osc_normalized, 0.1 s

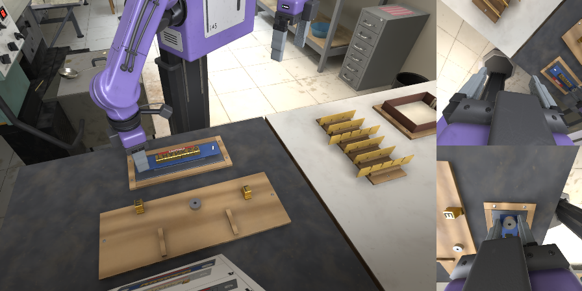R 279 -488 39, 0 0 -100, -95 30 0, 36. L 416 -82 230, 0 0 -100, 0 -100 0, 94. Base. Camera 720 -665 526, -48 51 -71, 73 68 -1

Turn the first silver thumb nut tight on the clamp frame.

[0.000, -0.001, 0.002, 0.000, -0.001, 0.357, 0.23, 0.000, 0.000, 0.000, 0.000, 0.000, 0.000, -1.00, 0.000, 0.000, 0.000]
